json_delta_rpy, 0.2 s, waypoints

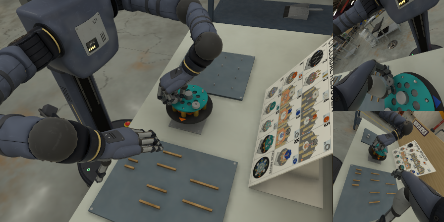R 539 -361 191, 0 0 -100, 34 94 0, 96, tips 15 -26 115, 21 119 115, 4 121 117, -12 121 113, -28 117 92. L 493 -71 115, -1 0 -100, 81 58 0, 18, tips 16 -29 125, 24 -62 125, 6 -63 125, -10 -42 56, -22 -42 51. Base. Camera 830 -571 707, -41 55 -73, 85 51 -9

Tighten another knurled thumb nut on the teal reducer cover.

{"right": {"position": {"x": -0.5, "y": 0.5, "z": 0.7}, "rotation": {"roll": 0.1, "pitch": 0.2, "yaw": -0.6}, "thumb": {"thumb_x": -0.2, "thumb_y": 0.4, "thumb_z": -0.2}, "middle": {"middle_x": 0.0, "middle_y": -1.3, "middle_z": 0.4}, "little": {"little_x": 0.2, "little_y": 1.0, "little_z": -0.6}}, "left": {"position": {"x": 0.1, "y": 0.0, "z": -0.3}, "rotation": {"roll": 0.5, "pitch": -0.4, "yaw": 7.7}, "grip": 0.24, "thumb": {"thumb_x": 0.0, "thumb_y": 1.9, "thumb_z": 0.0}, "index": {"index_x": -0.1, "index_y": -3.5, "index_z": -0.1}, "middle": {"middle_x": 0.0, "middle_y": -3.6, "middle_z": -0.1}, "ring": {"ring_x": -0.1, "ring_y": 0.4, "ring_z": -0.1}, "little": {"little_x": 0.7, "little_y": 1.0, "little_z": 0.9}}, "base": {"forward": 0.1, "left": 0.0, "turn_left": 0.0}}
